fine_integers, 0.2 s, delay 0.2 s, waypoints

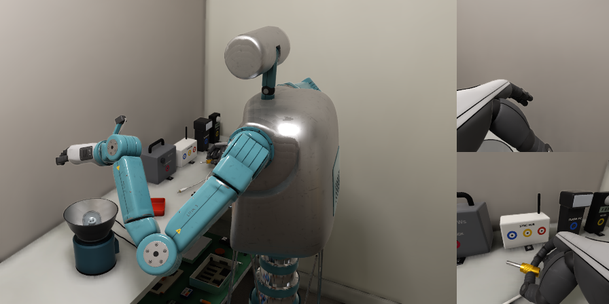R 397 -440 29, 46 47 -75, 73 -69 1, 3, tips 18 34 106, 19 58 108, 7 45 62. L 546 212 314, 45 -70 -55, -84 -54 -1, 96, tips 15 12 123, 21 -106 124, 4 -106 125. Base. Camera -183 1228 878, 26 -87 -41, -95 -30 4
39676,-43989,2928,-24877,-10764,-9502,283,1824,3383,10587,1857,5836,10779,666,4497,6226,54643,21164,31361,21230,-11681,11551,9600,1515,1195,12311,2121,-10562,12425,405,-10616,12531,0,0,0

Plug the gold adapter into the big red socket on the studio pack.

40179,-41345,3512,-27089,-8107,-10296,0,1843,4119,10183,1970,5112,10437,665,4501,6223,54629,21166,31401,21224,-11685,11560,9600,1513,1192,12311,2123,-10561,12426,405,-10614,12531,-51,2,-1
